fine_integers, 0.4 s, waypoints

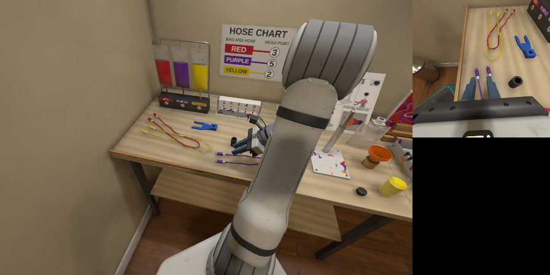R 409 -199 89, 45 56 -70, 80 -60 3, 24. Base. Camera -2 117 649, 65 -29 -70, -41 -91 0
40863,-19893,8856,-23434,-11931,-10157,2417,0,0,0

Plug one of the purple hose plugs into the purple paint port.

41013,-19640,6517,-21741,-12890,-10056,2417,0,-4,5
